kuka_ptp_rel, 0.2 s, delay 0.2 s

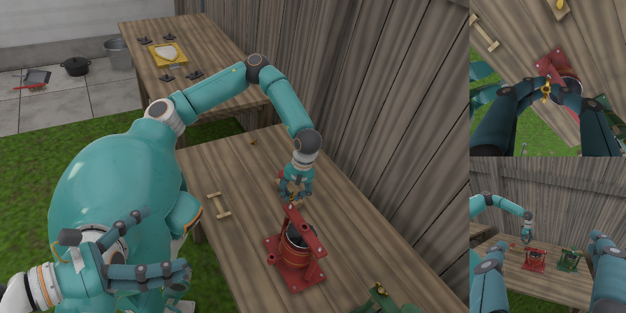R joints 26 76 89 144 -54 83 -63, 185 -252 1336, 77 63 -10, 64 -74 21, 126, tips 0 -75 146, 12 74 147, -12 74 147. L joints 117 61 -98 103 -70 75 55, 461 152 1005, -1 0 -100, 99 -11 -1, 7, tips 0 13 144, 12 -10 146, -12 -13 146. Torso joints 470. Base. Camera 321 -511 1794, -6 72 -70, 99 13 5

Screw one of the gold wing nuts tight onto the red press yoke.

R: PTP_REL {A1 -0.01, A2 -0.08, A3 -0.04, A4 -0.03, A5 -0.02, A6 0.03, A7 -0.09}
L: PTP_REL {A1 -1.23, A2 -0.50, A3 0.06, A4 -1.88, A5 0.88, A6 0.21, A7 -1.80}
L: GRIP(0.0)
